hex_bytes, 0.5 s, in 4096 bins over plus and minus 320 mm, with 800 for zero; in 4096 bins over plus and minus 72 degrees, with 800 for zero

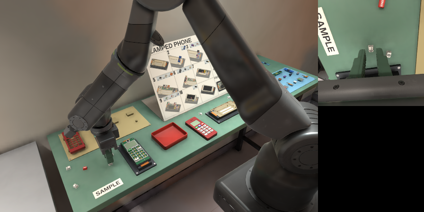R -186 556 499, 0 100 0, -48 0 87, 18. Base. Camera 594, -2 58 81, 100 4 0

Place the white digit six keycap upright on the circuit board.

801802874800800800D5A800800800
